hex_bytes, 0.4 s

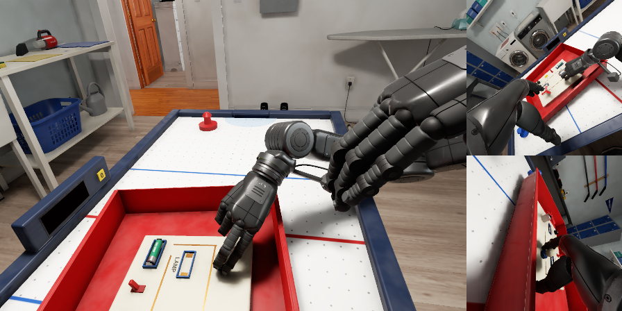R -24 394 353, -46 89 -3, -34 -20 -92, 77, tips 14 2 125, 24 93 127, 7 96 127, -10 43 56, -22 42 51. L 148 157 200, 0 100 0, 98 0 -19, 96, tips 15 12 123, 21 -106 124, 4 -106 125, -13 -107 122, -28 -104 102. Camera 432, -3 50 87, 100 6 0

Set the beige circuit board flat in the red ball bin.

8357DC87B8008008005B58008008008008008008008008008008008008008008008038057FE800800800000800800800800800800800800800800800800800800800
